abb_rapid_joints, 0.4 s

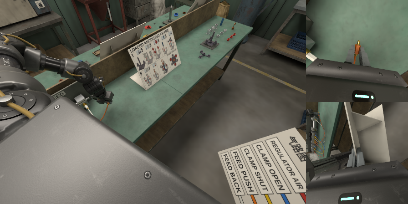R joints 94 93 -91 130 -64 29 104, 330 -375 319, 6 62 -79, 53 -69 -50, 3. L joints 72 80 -115 111 -40 -27 -44, 354 528 68, 21 9 -97, 40 -92 0, 15. Torso joints 874. Base. Head 33 55. Camera 111 39 739, 48 31 -82, 54 -84 0
T_ROB_R: MoveAbsJ [94.4,92.7,-91.0,130.0,-64.0,28.7,104.2], vmax, fine, tool0;
T_ROB_R: g_MoveTo 2.8;
T_ROB_L: MoveAbsJ [71.8,79.6,-115.4,111.4,-39.9,-27.5,-44.1], vmax, fine, tool0;
T_ROB_L: g_MoveTo 15.1;
Set_torso [873.7];
Set_base [0.0,0.0,0.0];
Set_head [32.9,55.0];

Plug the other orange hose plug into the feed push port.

T_ROB_R: MoveAbsJ [94.4,92.8,-91.0,129.8,-64.0,29.1,104.1], vmax, fine, tool0;
T_ROB_R: g_MoveTo 0.0;
T_ROB_L: MoveAbsJ [68.9,93.0,-114.9,120.2,-40.8,-31.7,-30.5], vmax, fine, tool0;
T_ROB_L: g_MoveTo 0.0;
